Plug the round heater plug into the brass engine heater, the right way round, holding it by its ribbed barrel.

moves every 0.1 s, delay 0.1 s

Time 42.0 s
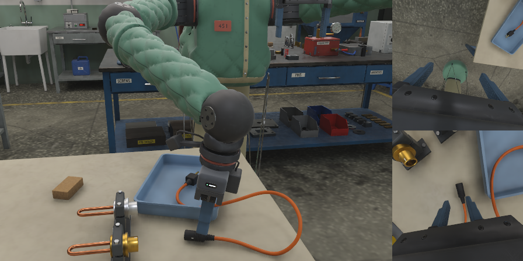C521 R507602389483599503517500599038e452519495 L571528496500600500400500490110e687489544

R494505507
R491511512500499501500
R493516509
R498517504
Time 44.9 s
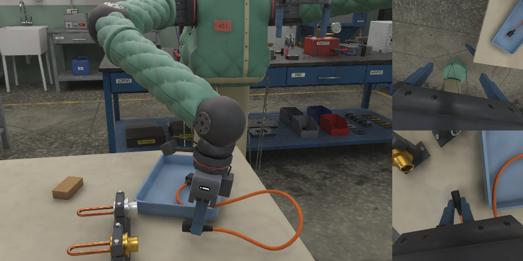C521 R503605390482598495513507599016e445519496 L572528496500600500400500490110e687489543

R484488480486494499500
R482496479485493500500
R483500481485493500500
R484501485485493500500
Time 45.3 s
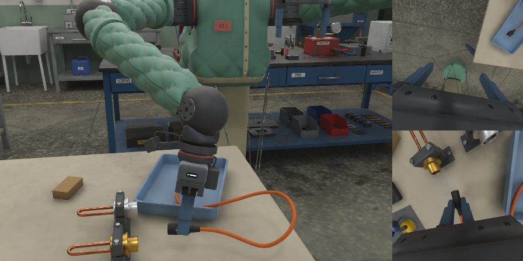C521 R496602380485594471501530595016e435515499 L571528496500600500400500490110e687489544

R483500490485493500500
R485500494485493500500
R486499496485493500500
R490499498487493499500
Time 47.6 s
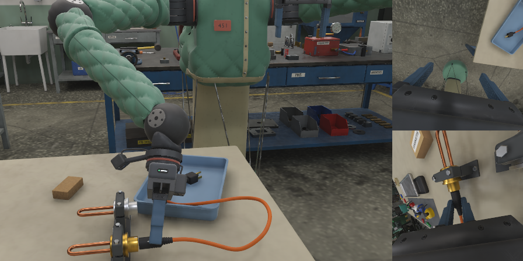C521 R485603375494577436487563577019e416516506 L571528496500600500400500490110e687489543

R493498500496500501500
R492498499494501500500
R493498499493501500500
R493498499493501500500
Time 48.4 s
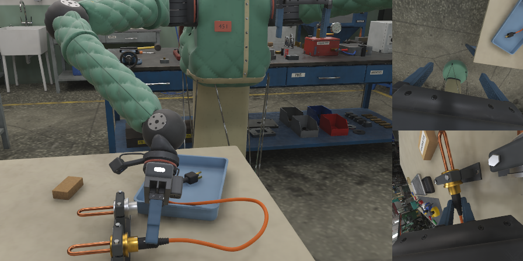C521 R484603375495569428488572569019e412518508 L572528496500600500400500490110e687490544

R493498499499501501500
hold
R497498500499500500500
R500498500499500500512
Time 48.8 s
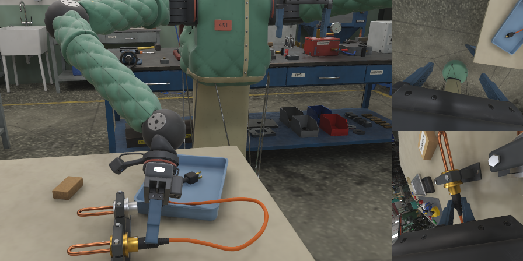C521 R484603375495569427488572569019e412518508 L572528496500600500400500490110e687489543

R500498501
L499498501
hold
R503498501501500500500
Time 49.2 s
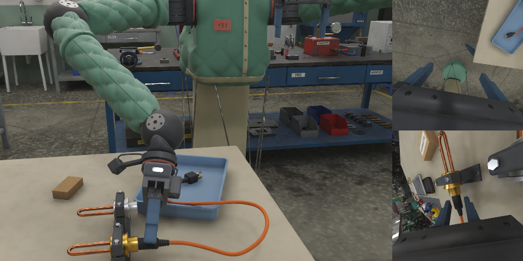C521 R483603375495568427488572568031e412518508 L571528496500600500400500490110e687489543

R502498501506500501500
R500498502512500502500
R500499502515500503500
R500500502517500503500e530498486 Le497505496
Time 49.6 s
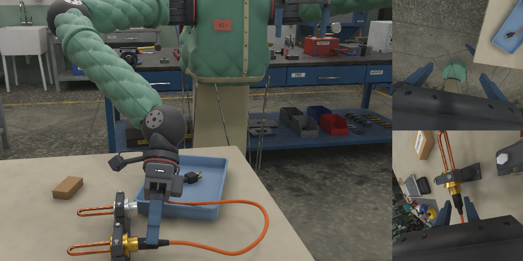C521 R484603375494576436487563576031e415516507 L571528496500600500400500490110e687489543

R501499502518500503500
R501497502518500503500
R501499503519500503500
R500499503518500503500
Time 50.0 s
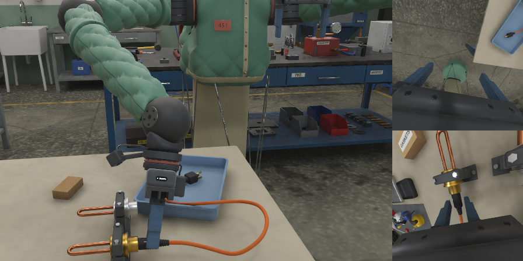C521 R484604375490590458484540590031e424514503 L571528496500600500400500490110e687489543

R501498503518500503500
R501498503517500503500
R501499503516500503500
R500499503514500503500
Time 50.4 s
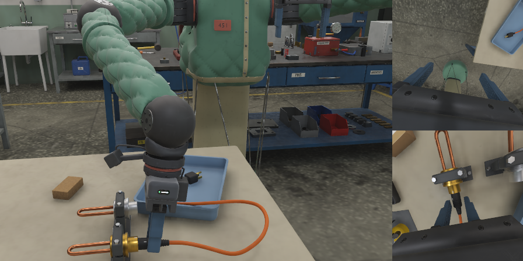C521 R485604376485598486483511598031e442518497 L571528496500600500400500490110e687489543

R500498503509500502500 L500499502
hold
L499498502
R498498502499500500469
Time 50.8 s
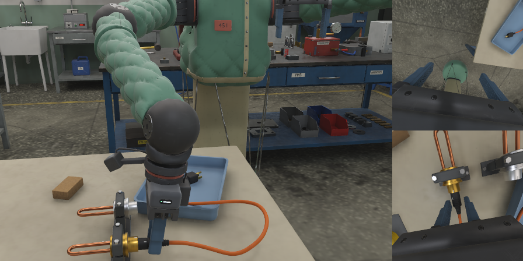C521 R485604376484598494483503598031e448519496 L571528496500600500400500490110e687489543

hold
R499498501
hold
L500499501
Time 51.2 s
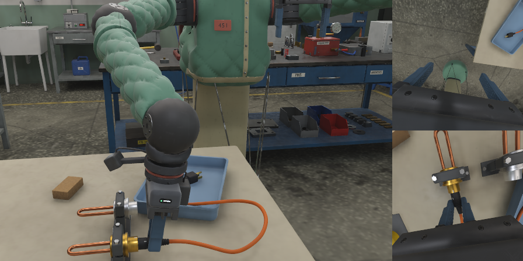C521 R485604376484598494483503598019e448519496 L571528496500600500400500490110e687489543

hold
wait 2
R500497501496501496500
R500496500492501493500
R499497500488501493500 L498498502
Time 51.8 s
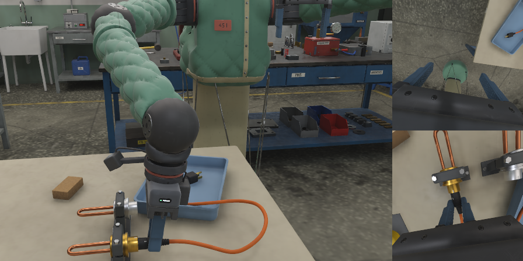C521 R485604376486599492484506598019e445519496 L572528496500600500400500490110e687489543

R499497500486501496500
R499498499485500497500
R499498499485500497500
R499498499484500497500 L501499500
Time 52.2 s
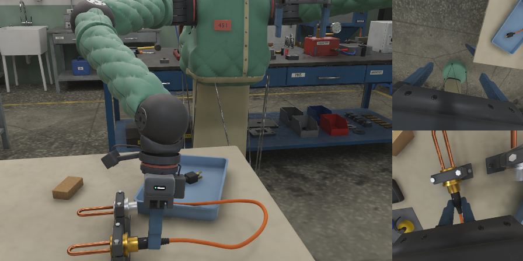C521 R485603375493596473485526596019e431517500 L571528496500600500400500490110e687489543

R500498499484500498500
R500498499485500498500e491501505 L500499501
R500498499486499497500
R500497500487499497500
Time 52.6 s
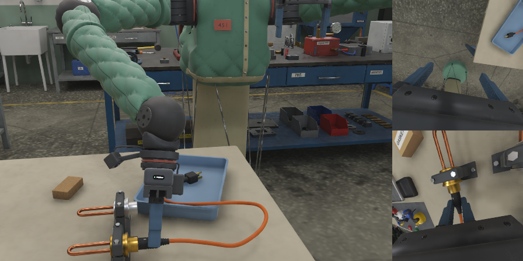C521 R485603375496588452487547587019e421515504 L571528496500600500400500490110e687489543

R499498499490500498500
R496498499494500500500 L500498501
R492498498497500501500
R488498497498500502500
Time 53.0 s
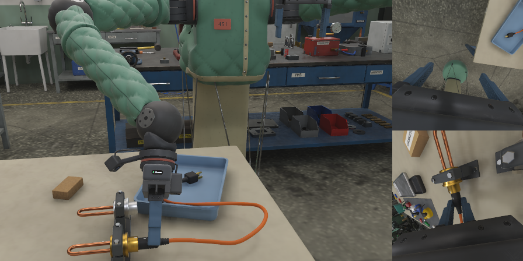C521 R485603375499580440488560579019e416515506 L571528496500600500400500490110e687489543

R484498496499501502500
R484498496499501502500
R483498495 L498498501
R483498495 L497498501
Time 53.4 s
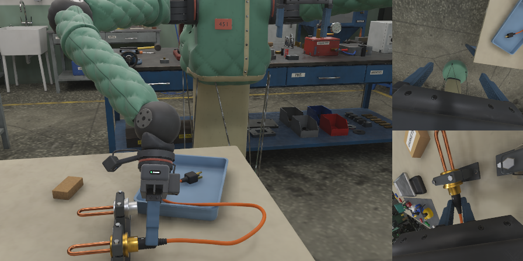C521 R484603375499580440487559580019e415515507 L572528496500600500400500490110e687489543

R483498495
R483498495498502503500
hold
L498499501
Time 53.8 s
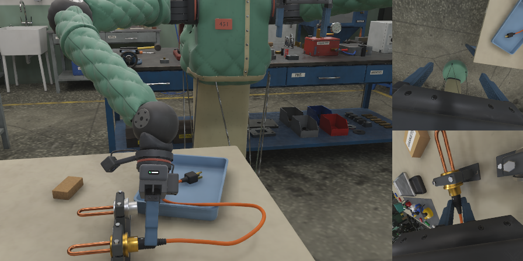C521 R484603375500580440487559579019e415515507 L572528496500600500400500490110e686489543

hold
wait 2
R489498498499502502500
R492499500
R491499500499500504500
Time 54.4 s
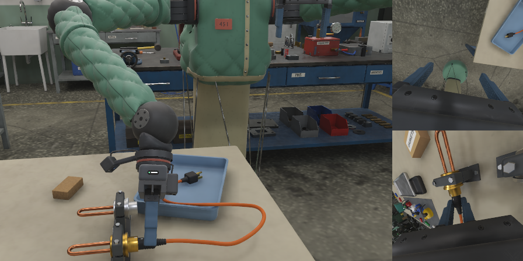C521 R484603375500580440487559579019e414515507 L572528496500600500400500490110e686489543

R488500500499499505500
R487499499500504501500e510503496
R487498498500508497500 L499498501
R488498498500506500500
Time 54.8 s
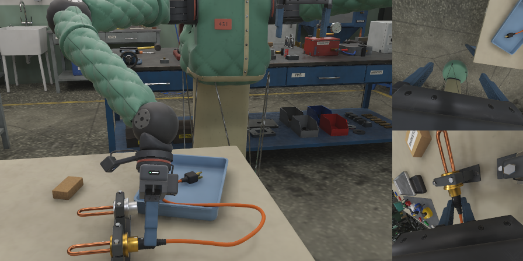C521 R483603375500580440487560579019e415515507 L572528496500600500400500490110e687489543

R488499499499501504500 L497499501
R488500500499497505500
R488500500499497505500
R488499499500503501500
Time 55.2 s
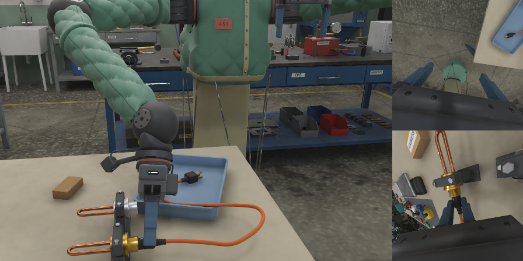C521 R483603375500580440486560579019e415515507 L572528496500600500400500490110e687489543

R489498498500509498500
R489499498500506500500
R489499499499500503500
R488500500499497505500
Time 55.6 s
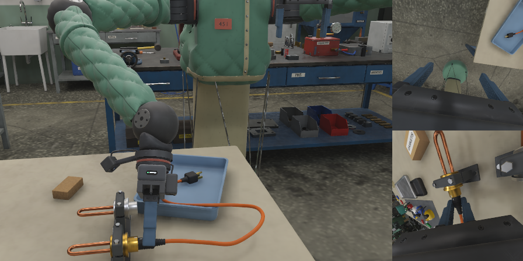C521 R483603375499580440490559580019e415515507 L572528496500600500400500490110e687489543

R488500500499497505500
R488499499500503501500
R489498498500508497500
R489499498500505499500
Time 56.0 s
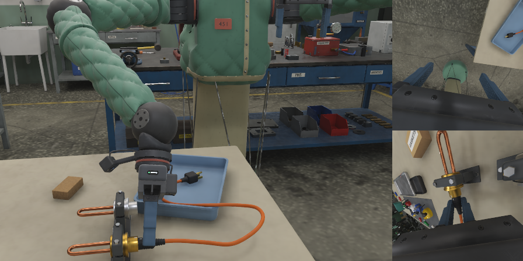C521 R483603375499580440487560579019e414515507 L572528496500600500400500490110e687489543

R489499499499500503500
R488500500499497506500
R488500500499498505500
R489499499500504501500
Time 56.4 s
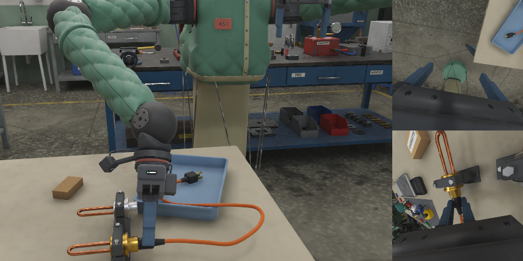C521 R483603375499580440485560579019e414515507 L572528496500600500400500490110e687489543

R489498498500508497500e512506493
R489499498500505499500
R488499499499500503500
R488500500499497505500
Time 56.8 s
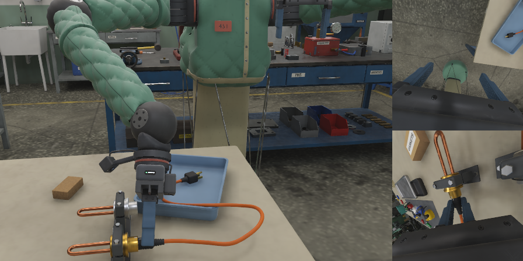C521 R483603375499580440490560580019e414515507 L572528496500600500400500490110e686490543

R488500500499497505500
R489499499500503501500
R489498498501509497500
R489499498500506499500
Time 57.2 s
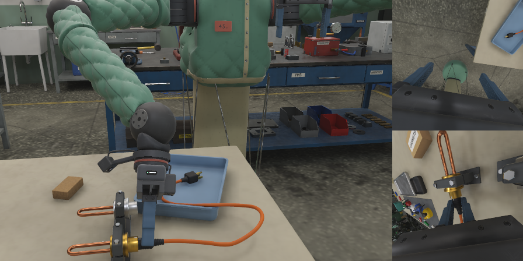C521 R482603375500580440486560579019e414515507 L572528496500600500400500490110e686490543

R489499499499500503500
R488500500499497505500
R488500500499498505500
R488499499500504501500
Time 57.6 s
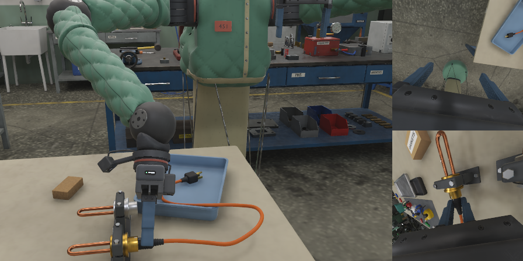C521 R482603375500580440485560579019e414515507 L572528496500600500400500490110e686490543

R489498498500508498500
R488499498500506500500
R487500499499501503500
hold
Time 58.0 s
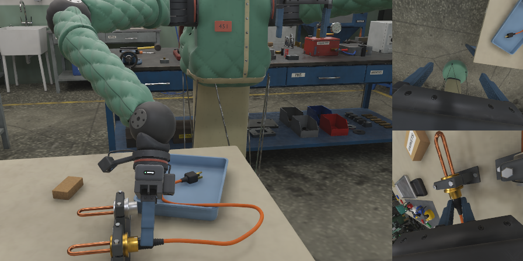C521 R482603375499580440490560580019e414515507 L572528496500600500400500490110e686490543

R487499499500502503500
hold
hold
R492499500500502501500
R497498501500501501500
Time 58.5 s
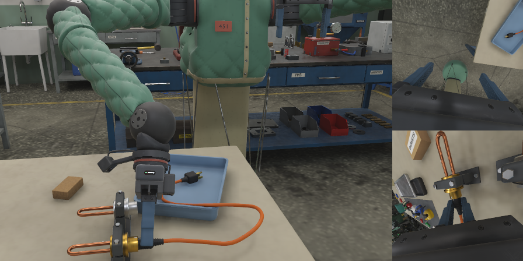C521 R482603375499580440488560579019e414515507 L572528496500600500400500490110e686490543

R501498502500501500500
R504497503500500499500
R505497504 L500498502
R508497504500500499500 L501498502
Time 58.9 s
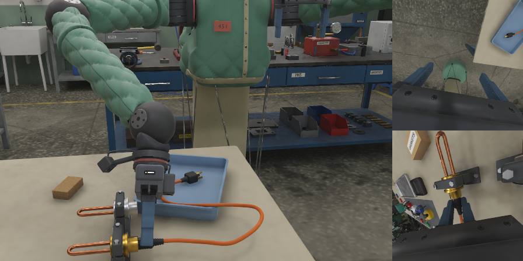C521 R482603375500580440488560579019e414515507 L571528496500600500400500491110e686490543

R509497504
hold
L503499502
hold
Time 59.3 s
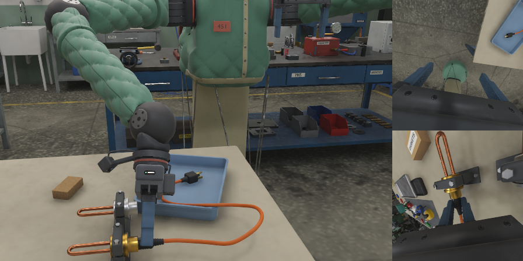C521 R482603375499580440488560579019e414516507 L571528496500600500400500490110e687490543

R509497504
R506497503500499499500
R503497503500499499515
R501498503 L500498501
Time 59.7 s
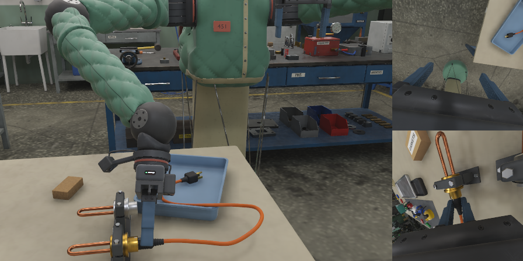C521 R482603375499580440488560579019e414516507 L571528496500600500400500490110e687490544

hold
R499498501500500500500
R499497502 L498499501
R499492506
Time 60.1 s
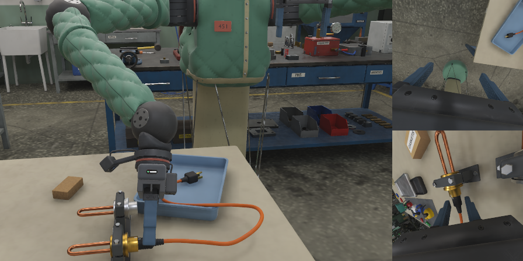C521 R483603375500580440488560579034e414516507 L571528496500600500400500490110e686490543

R500484510e501495499
R505473514e501489499
R507467515500500500526
R507464514
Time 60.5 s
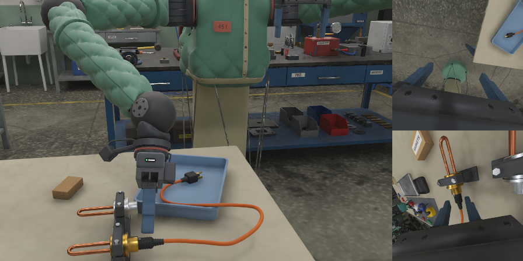C521 R483597378500580439488560579034e410511509 L571528496500600500400500490110e687490543

R507466512
R507467508e505489498
R506471506e507489497
R506475504
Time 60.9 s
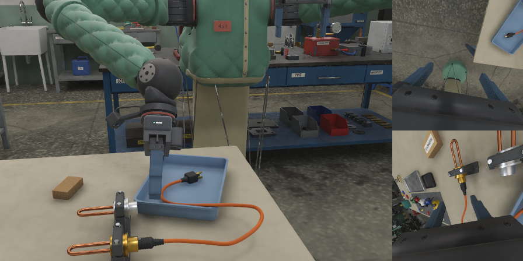C521 R486581383500580439488560579060e407502512 L571528496500600500400500490110e687490543

R505479504
R503487503
hold
hold
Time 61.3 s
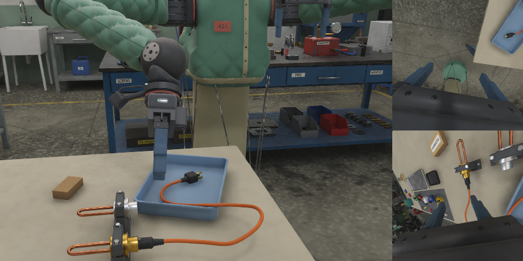C521 R487574384500580439488560579060e407500512 L571528496500600500400500490110e687490543

hold
hold
hold
hold
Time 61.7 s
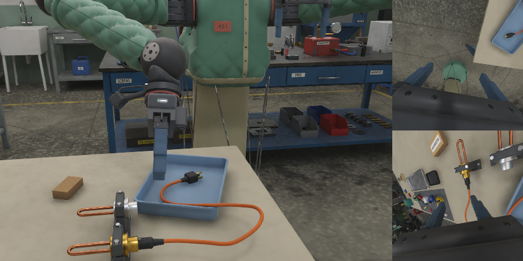C521 R487575384500580440488560579060e407500512 L571528496500600500400500490110e687490543

hold
hold
hold
hold
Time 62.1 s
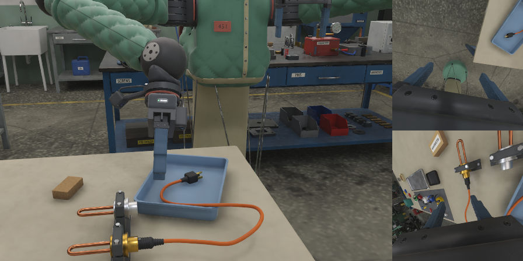C521 R487575384500580440488560579060e407500512 L571528496500600500400500490110e687490543

done
